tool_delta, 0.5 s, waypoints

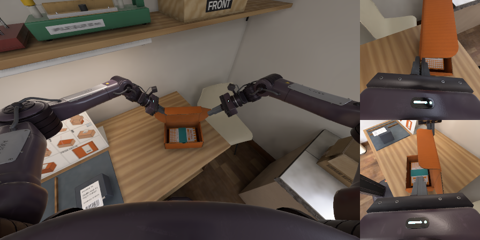R 159 473 418, -79 62 -3, -4 -1 100, 0. L -81 527 470, 71 70 3, 5 0 -100, 3. Base. Head 0 52. Camera 705, 0 79 62, 100 0 0

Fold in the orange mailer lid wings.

R466591484500500500500 L500499500500500500497 B500500500
